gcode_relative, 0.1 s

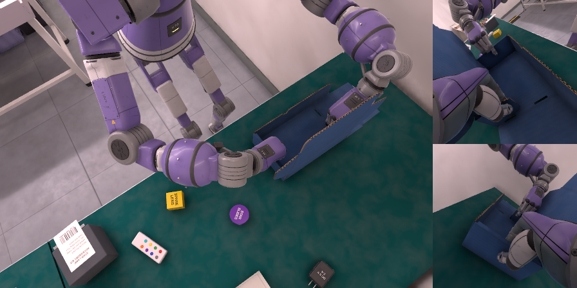R 503 -11 52, 1 19 -98, 5 98 19, 0, tips 16 35 123, 17 53 123, 7 45 63, -10 43 56. L 544 210 46, 3 0 -100, 5 100 0, 0, tips 19 -42 123, 17 -54 124, 6 -45 63, -10 -43 56. Base. Camera 674 -244 830, -36 16 -92, 61 79 -10

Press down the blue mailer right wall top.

T1 G91 G1 X0.5 Y-4.0 Z0.0 A-0.1 B0.0 C0.4 S0.0
T2 G91 G1 X-1.9 Y-3.0 Z0.0 A0.0 B0.0 C1.0 S0.0
